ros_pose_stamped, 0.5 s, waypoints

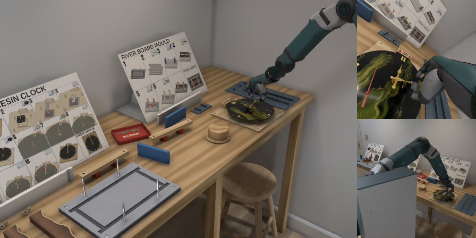R 64 -669 906, 0 -5 -100, -2 -100 5, 8, tips 17 30 106, 18 64 108, 7 43 74. Base. Camera 1258 442 1682, -51 -72 -48, -81 58 0
pose: {position: {x: 0.0641, y: -0.6687, z: 0.9063}, orientation: {x: 1.000, y: -0.009, z: 0.000, w: 0.027}}
gripper: {position: 0.0083}
thumb: {thumb_x: 0.0174, thumb_y: 0.0302, thumb_z: 0.1060}
index: {index_x: 0.0178, index_y: 0.0638, index_z: 0.1077}
middle: {middle_x: 0.0066, middle_y: 0.0433, middle_z: 0.0737}
base: {forward: 0.0000, left: 0.0000, turn_left: 0.000}

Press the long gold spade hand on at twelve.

pose: {position: {x: 0.0389, y: -0.6794, z: 0.9055}, orientation: {x: 0.999, y: -0.027, z: -0.001, w: 0.029}}
gripper: {position: 0.0084}
thumb: {thumb_x: 0.0174, thumb_y: 0.0302, thumb_z: 0.1068}
index: {index_x: 0.0178, index_y: 0.0638, index_z: 0.1076}
middle: {middle_x: 0.0066, middle_y: 0.0434, middle_z: 0.0739}
base: {forward: -0.0003, left: 0.0000, turn_left: 0.000}
